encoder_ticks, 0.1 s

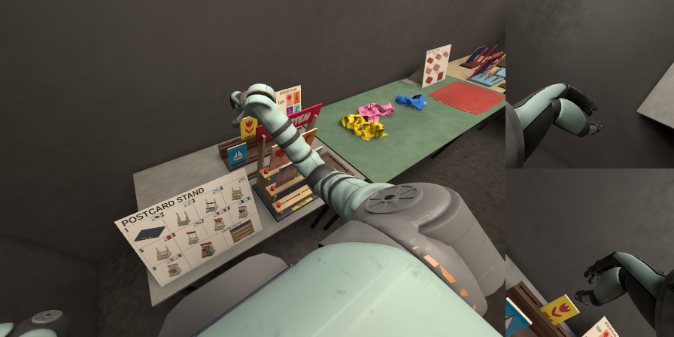R joints 34 29 -6 106 36 -88 41, 587 -276 387, 44 -16 -88, 90 7 44, 27, tips 13 21 105, 18 63 108, 4 58 105. L joints 35 14 60 125 111 -155 32, 404 424 441, 49 -13 -86, -83 23 -50, 20, tips 12 -23 105, 20 -56 106, 5 -56 106. Torso joints 411. Base. Head -30 50. Camera 64 -38 739, 55 -32 -77, -50 -87 0
2432,2382,1975,3257,2460,1042,2519,27,13,21,105,18,63,108,4,58,105,2451,2210,2734,3467,3313,284,2416,20,12,-23,105,20,-56,106,5,-56,106,411,0,0,2048,1708,2616

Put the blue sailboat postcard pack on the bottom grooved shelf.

2480,2330,1904,3137,2361,1045,2536,27,13,21,105,18,63,108,4,57,106,2451,2210,2734,3467,3314,285,2416,20,12,-23,105,20,-56,106,5,-56,106,411,0,0,2048,1708,2616
